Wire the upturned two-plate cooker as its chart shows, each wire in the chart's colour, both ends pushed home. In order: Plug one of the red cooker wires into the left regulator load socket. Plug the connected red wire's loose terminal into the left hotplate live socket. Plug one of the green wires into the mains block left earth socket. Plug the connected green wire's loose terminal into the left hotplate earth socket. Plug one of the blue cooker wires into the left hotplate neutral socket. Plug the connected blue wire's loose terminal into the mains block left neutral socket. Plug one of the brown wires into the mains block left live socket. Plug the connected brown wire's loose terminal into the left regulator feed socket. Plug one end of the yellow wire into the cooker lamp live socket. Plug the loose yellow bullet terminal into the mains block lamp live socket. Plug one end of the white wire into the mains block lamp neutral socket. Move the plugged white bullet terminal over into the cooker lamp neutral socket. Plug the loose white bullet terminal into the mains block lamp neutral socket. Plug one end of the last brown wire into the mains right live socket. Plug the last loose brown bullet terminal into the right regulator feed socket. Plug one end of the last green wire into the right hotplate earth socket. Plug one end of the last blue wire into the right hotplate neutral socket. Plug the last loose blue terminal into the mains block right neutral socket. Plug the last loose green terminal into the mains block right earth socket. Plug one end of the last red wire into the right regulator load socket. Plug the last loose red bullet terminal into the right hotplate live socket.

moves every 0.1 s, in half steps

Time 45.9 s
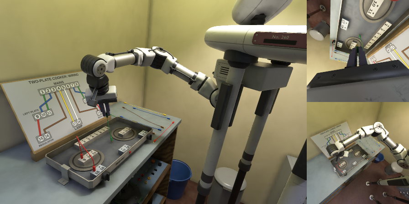C520 R458577421509592538403516484007e506520471

R400578511530510514500e464540415
R402578509532508514500e463556407
R402576509531506516500
R411570509531504516500
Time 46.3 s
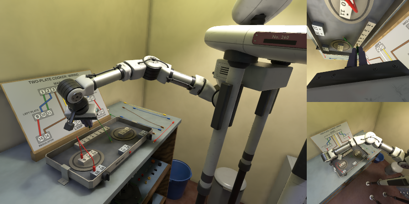C520 R436594421503582558400508494007e499530452

R420564511529504516500
R435558510524502511500
R451552509518500510500
R470550508513498507500
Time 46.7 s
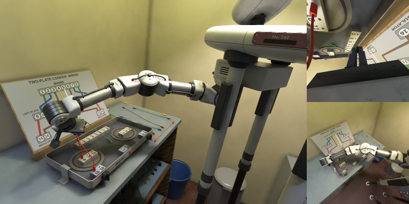C520 R424604422498572569400500496007e497544435

R486548508507498504500
R495534505
hold
hold
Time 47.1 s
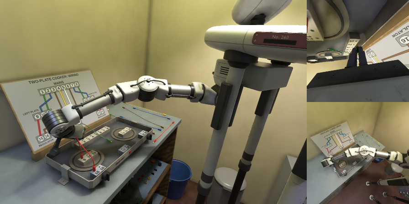C520 R423610423497570571400500496007e497549433

hold
hold
hold
hold
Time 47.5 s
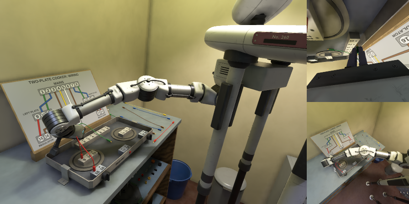C520 R423610423497571571400500496007e496549433

hold
R500502500
R500506500
R500508500
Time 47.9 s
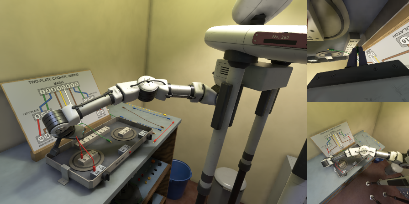C520 R423610423497571571400500496007e497549433

R500508500
R500508500
R502512500
R500512500
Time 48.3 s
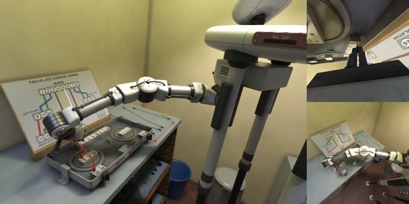C520 R423612423497571571400500496007e496550433

R500514500
R500514500
R500518500
R500520500
